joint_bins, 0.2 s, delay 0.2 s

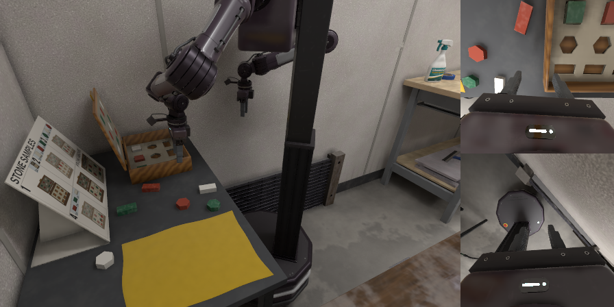R joints -55 12 -9 129 1 -74 14, 174 -197 917, 0 0 -100, 0 -100 0, 44. L joints 15 56 -54 109 -65 -46 156, 318 248 902, 7 5 -100, 60 -80 0, 65. Torso joints 931. Base. Camera -116 992 1393, 25 -83 -50, -96 -29 -1

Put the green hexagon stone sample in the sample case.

128 128 128 128 128 128 128 103 105 157 111 144 194 125 89 153 128 128 128 128
